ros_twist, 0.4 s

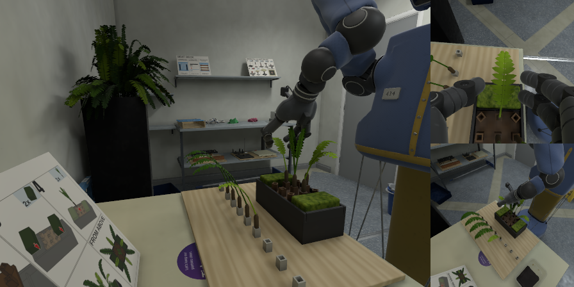R 608 -55 1007, -5 -63 -78, -100 3 4, 48, tips 0 -36 176, 15 35 178, -15 35 178. Base. Camera 992 533 1132, -27 -94 -19, -96 28 -2

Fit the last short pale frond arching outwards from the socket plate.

twist: {linear: {x: 0.002, y: -0.001, z: 0.046}, angular: {x: 0.00, y: 0.00, z: 0.00}}
gripper: {position: 0.049}
thumb: {thumb_x: 0.000, thumb_y: 0.000, thumb_z: 0.000}
index: {index_x: 0.000, index_y: 0.000, index_z: 0.000}
middle: {middle_x: 0.000, middle_y: 0.000, middle_z: 0.000}
cmd_vel: {linear: {x: 0.000, y: 0.000}, angular: {z: 0.000}}
